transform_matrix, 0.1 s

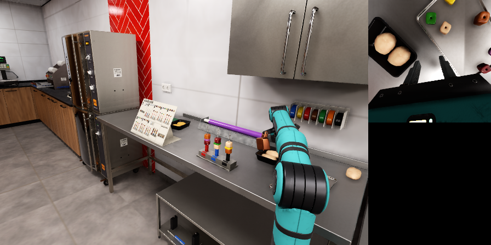R 590 363 120, 24 -8 -97, -33 -95 0, 47. Base. Camera -395 -180 602, 52 80 -31, 84 -55 1
matrix: 0.914 -0.327 0.242 0.590 -0.317 -0.945 -0.081 0.363 0.255 -0.002 -0.967 0.120; gripper: 0.047
base: 0.000 0.000 0.000

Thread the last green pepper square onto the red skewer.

matrix: 0.839 -0.501 0.213 0.669 -0.486 -0.865 -0.123 0.314 0.246 -0.001 -0.969 0.092
